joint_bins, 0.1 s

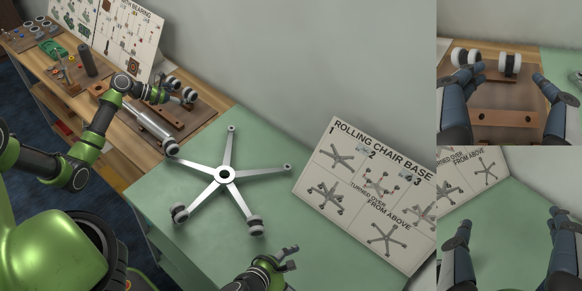R joints 41 -17 138 44 -74 72, 450 -434 144, 64 -51 -57, -62 -79 0, 126, tips 0 -75 146, 12 74 147, -12 74 147. L joints 21 17 94 58 -79 53, 714 316 109, 83 -1 -56, -1 -100 0, 79, tips 0 49 146, 12 -48 147, -12 -48 147. Torso joints 514. Base. Camera 107 -479 1033, 45 43 -78, 68 -73 -1

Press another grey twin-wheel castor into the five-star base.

128 128 128 128 128 128 255 128 128 128 128 128 128 128 128 128 127 131 120 128 132 124 144 128 128 128 128 129 128 128 129 128 128 128 128 128
